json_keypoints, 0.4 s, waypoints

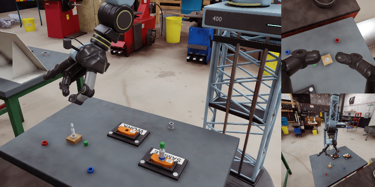R 733 -235 1011, 63 -15 -77, -20 -98 3, 27, tips 0 -26 158, 30 122 159, 0 24 160, -30 122 159. Camera 1070 360 1353, -66 -60 -46, -66 75 -2
{"arm": {"points": [657.7, -216.9, 1102.7, 737.4, -212.0, 1010.1, 728.2, -257.5, 1011.5], "thumb": [0.0, -26.1, 157.7], "index": [30.3, 122.4, 159.1], "middle": [0.0, 23.7, 160.0], "ring": [-30.3, 122.4, 159.1]}}

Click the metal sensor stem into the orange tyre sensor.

{"arm": {"points": [658.1, -217.4, 1024.9, 737.7, -212.3, 932.2, 728.5, -258.0, 933.6], "thumb": [0.0, -25.9, 157.5], "index": [30.3, 125.6, 155.9], "middle": [0.0, 24.4, 160.0], "ring": [-30.3, 125.6, 155.9]}}
